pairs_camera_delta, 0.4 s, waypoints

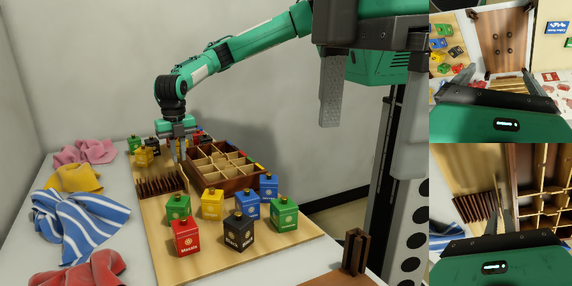R -107 42 841, 6 93 36, 93 -18 32, 15. L 130 -9 248, 6 93 36, 7 35 -93, 110. Base. Camera 1187, -6 -93 -35

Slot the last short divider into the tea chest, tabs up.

R: position x=+2 y=+40 z=+16 rotation rx=-0.2 ry=-0.1 rz=+0.2 | L: position x=+0 y=+0 z=+0 rotation rx=-0.1 ry=+0.0 rz=+0.0 | base forward=+0 left=+0 turn_left=+0.0
